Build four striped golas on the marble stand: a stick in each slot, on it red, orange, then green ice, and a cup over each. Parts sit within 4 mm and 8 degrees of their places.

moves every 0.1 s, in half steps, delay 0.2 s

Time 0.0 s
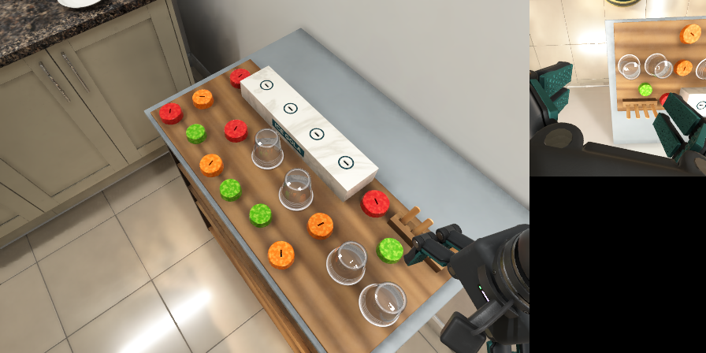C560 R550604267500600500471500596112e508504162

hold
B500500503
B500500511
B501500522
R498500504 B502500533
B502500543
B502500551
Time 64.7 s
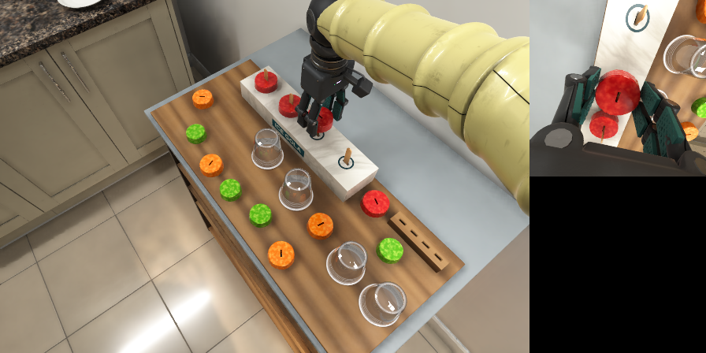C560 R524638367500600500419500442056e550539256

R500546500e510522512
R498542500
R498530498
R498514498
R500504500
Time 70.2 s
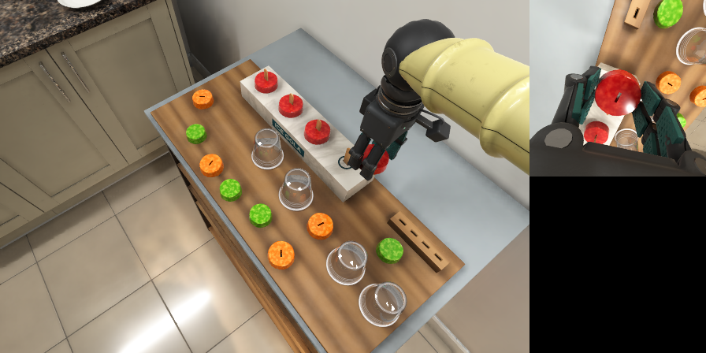C560 R543632341500600500427500432056e564536232

R492516510
R498506502
hold
hold
hold
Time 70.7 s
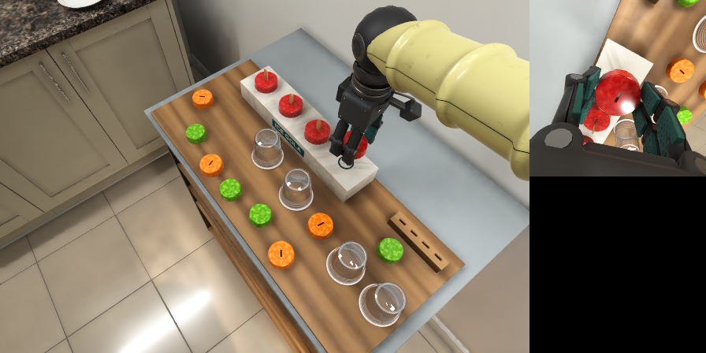C560 R538635347500600500431500428056e562537237

hold
R500500498
R502500496
hold
hold
hold
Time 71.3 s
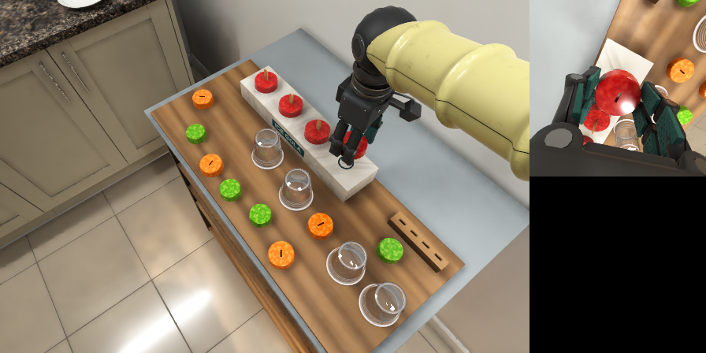C560 R538635347500600500431500428056e563537236

R500500500500498500500
R500504500502488500500
R498508500502482500500
R498510502500486500500
R498510502
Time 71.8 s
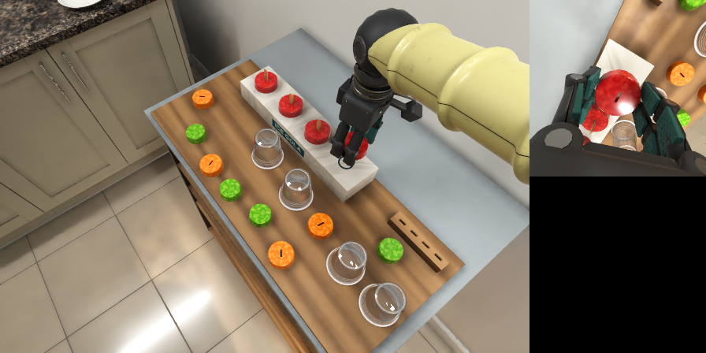C560 R538636347500600500437500423056e564538236

R498510500
R498510500
hold
R500502500
hold
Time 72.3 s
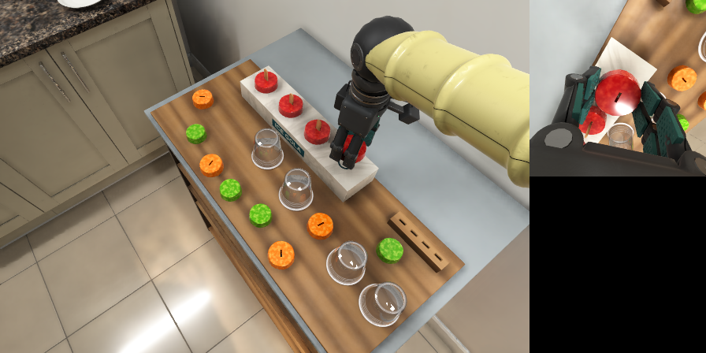C560 R538638347500600500438500421056e564539237

hold
R498516500
R498536500e508516510
R500546500e510520512
R500542500e508516512
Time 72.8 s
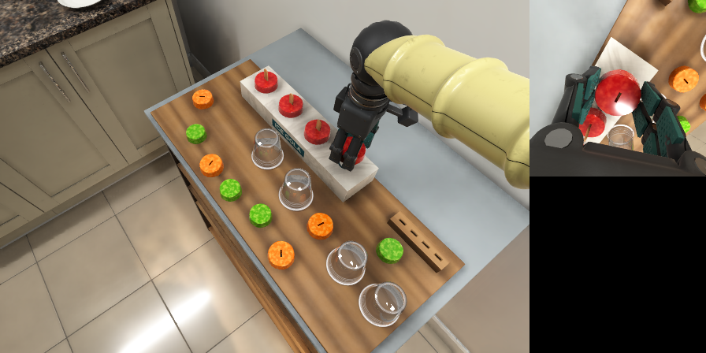C560 R538642347500600500438500421056e565541238

R498528500
R498514500
hold
R500500500500500500510
hold
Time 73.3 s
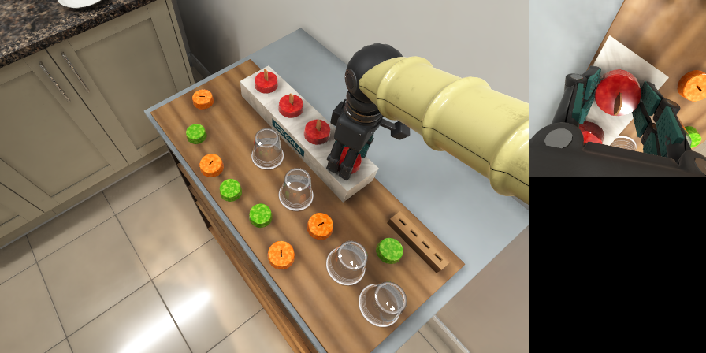C560 R538649347500600500438500421056e566544240

hold
R498498500
R498494500
R498472500
R498446498
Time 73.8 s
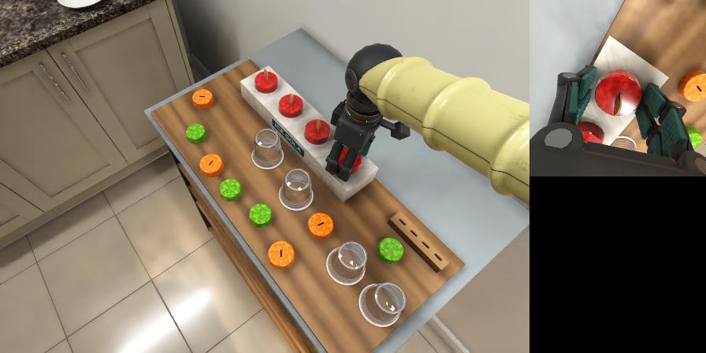C560 R538649347500600500438500421066e566543240

R496424492500494500500
R491420482500484500495e501480464
R476446453500466500500e518490449
R463476426500446500494e528496439
R459500416498436500500e532506441
